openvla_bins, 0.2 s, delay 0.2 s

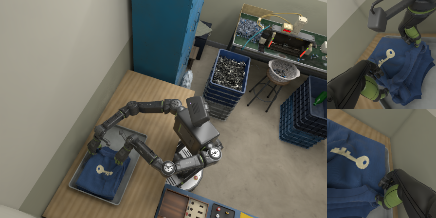R -486 310 1639, 1 44 90, -69 65 -31, 24, tips 15 27 124, 21 67 126, 4 67 125, -12 68 121, -28 70 109. L -299 349 1580, -6 50 86, 71 -58 39, 37, tips 15 -21 124, 21 -73 125, 4 -73 125, -13 -74 122, -28 -76 109. Base. Camera 2490, 9 -53 -84

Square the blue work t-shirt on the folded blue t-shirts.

130 131 134 128 128 128 68 128 128 128 128 128 128 128 128 128 128 128 128 128 128 128 127 134 137 126 128 128 100 128 128 128 128 128 128 128 128 128 128 128 128 128 128 128 128 128 128
